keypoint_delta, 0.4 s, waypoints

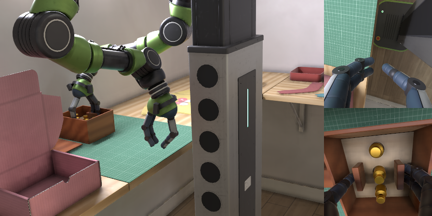R -323 483 1528, -3 100 -4, 55 5 83, 89, tips 0 -53 145, 12 54 146, -12 53 146. L -36 453 1162, -15 99 9, 86 17 -49, 16, tips 0 17 146, 12 -16 147, -12 -16 147. Base. Camera 551, -2 29 96, 100 6 0

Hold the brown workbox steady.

R497451497497500495502501503t500501500i500500500m500502500 L500500500504501498497499503t500500500i500500500m500500500 B500500500
